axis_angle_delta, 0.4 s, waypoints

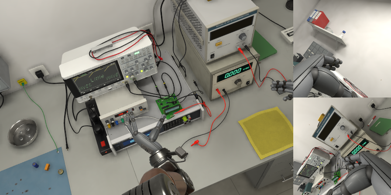R 475 -277 357, 31 95 8, 88 -25 -40, 81, tips 13 -10 103, 18 89 104, 3 90 105, -11 90 102. L 499 180 499, 88 -46 6, -44 -86 -26, 81, tips 13 10 103, 18 -89 104, 3 -89 105, -11 -90 102. Camera 62 224 1229, 56 -7 -83, -35 -93 -15

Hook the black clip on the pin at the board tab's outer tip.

right gripper: 7.3; index: -0.4 0.0 0.0; middle: 0.0 -3.7 -1.2; ring: 0.0 -3.6 -0.5
